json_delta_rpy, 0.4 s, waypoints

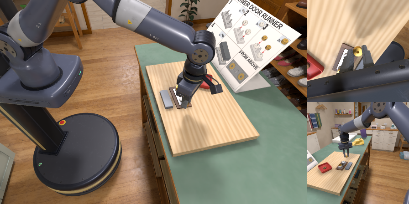R 660 -84 89, -1 0 -100, -47 -88 0, 21. Base. Camera 579 -497 567, -6 64 -77, 99 11 2

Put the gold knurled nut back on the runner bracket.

{"arm": {"position": {"x": -4.1, "y": 49.4, "z": -6.3}, "rotation": {"roll": -0.1, "pitch": 0.0, "yaw": 4.5}, "grip": 0.15}, "base": {"forward": 0.2, "left": 0.1, "turn_left": 0.0}}
